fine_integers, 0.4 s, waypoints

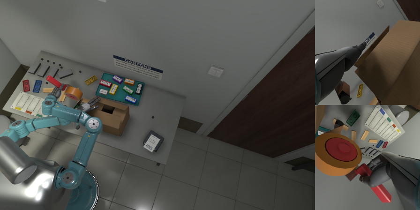R 607 0 400, 98 -17 -5, 7 62 -78, 15, tips 20 32 124, 21 64 126, 5 60 125. L 547 -184 221, 36 -24 -90, -74 51 -44, 30, tips 55 -104 74, 27 -144 97, 4 -154 102. Base. Camera -32 -604 1758, 41 -2 -91, 13 -99 8
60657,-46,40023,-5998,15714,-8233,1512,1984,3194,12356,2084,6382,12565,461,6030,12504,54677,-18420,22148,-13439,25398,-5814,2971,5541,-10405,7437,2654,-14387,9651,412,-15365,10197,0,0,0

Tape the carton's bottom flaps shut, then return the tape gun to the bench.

60884,1068,37766,-6805,15608,-9122,106,1062,5694,11357,2019,4318,11753,500,5290,12162,53512,-18067,19079,-13441,25397,-5819,3052,5546,-10375,7521,2658,-14384,9656,414,-15291,10169,-3,62,-4
